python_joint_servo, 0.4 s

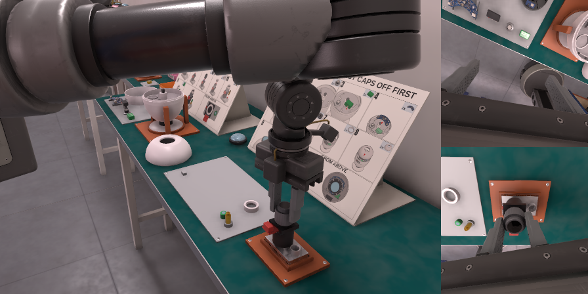R joints 102 50 -115 111 -72 1 148, 473 -356 917, 0 0 -100, 4 -100 0, 34. L joints -51 132 41 88 -72 26 123, 529 482 1053, 0 0 -100, 0 -100 0, 110. Torso joints 746. Camera 47 -710 1315, 56 70 -45, 78 -63 -2
right.servo_j([1.776, 0.867, -2.012, 1.941, -1.261, 0.023, 2.581])
right.gripper.move(0.034)
left.servo_j([-0.892, 2.308, 0.708, 1.542, -1.260, 0.445, 2.155])
left.gripper.move(0.110)
torso.move(0.746)

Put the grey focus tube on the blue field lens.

right.servo_j([1.775, 0.867, -2.012, 1.942, -1.259, 0.020, 2.582])
right.gripper.move(0.049)
left.servo_j([-0.891, 2.307, 0.708, 1.543, -1.260, 0.445, 2.156])
